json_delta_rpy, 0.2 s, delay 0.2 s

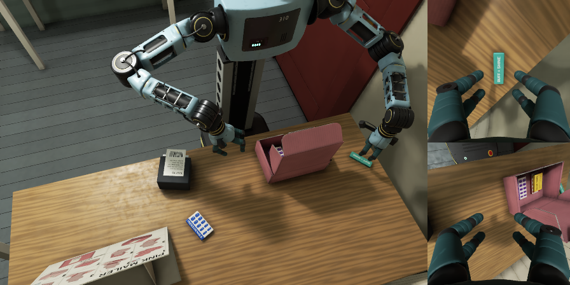R 405 -217 194, 12 41 -91, 24 87 42, 49, tips 19 -33 131, 19 33 131, -19 33 131, -19 -33 131. L 514 315 90, 0 0 -100, -61 79 0, 49, tips 19 33 131, 19 -33 131, -19 -32 131, -19 32 131. Base. Camera 892 -435 1140, -48 15 -87, 28 96 0

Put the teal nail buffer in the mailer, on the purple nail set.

{"right": {"grip": 0.45}, "left": {"position": {"x": 0.1, "y": 0.7, "z": -29.4}, "grip": 0.22, "thumb": {"thumb_x": 0.0, "thumb_y": -6.0, "thumb_z": 0.0}, "index": {"index_x": 0.0, "index_y": 6.0, "index_z": 0.0}, "middle": {"middle_x": 0.0, "middle_y": 6.0, "middle_z": 0.0}, "ring": {"ring_x": 0.0, "ring_y": -6.0, "ring_z": 0.0}}}
